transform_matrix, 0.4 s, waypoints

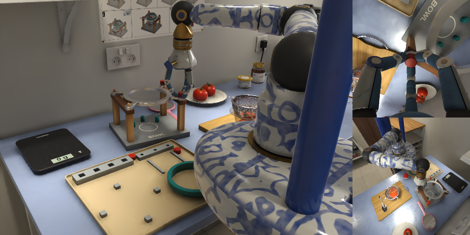R 516 -113 157, 1 -1 -100, 99 -14 1, 17, tips 0 -17 145, 14 8 146, -15 8 146. Base. Camera -231 557 526, 69 -60 -42, -65 -76 1
matrix: 0.142 0.990 0.013 0.516 0.990 -0.142 -0.005 -0.113 -0.003 0.014 -1.000 0.157; gripper: 0.017; thumb: 0.000 -0.017 0.145; index: 0.014 0.008 0.146; middle: -0.015 0.008 0.146
base: 0.000 0.000 0.000

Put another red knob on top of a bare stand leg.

matrix: 0.141 0.990 0.004 0.516 0.990 -0.141 -0.003 -0.113 -0.003 0.005 -1.000 0.155; gripper: 0.023; thumb: 0.000 -0.020 0.146; index: 0.017 0.010 0.146; middle: -0.017 0.010 0.146
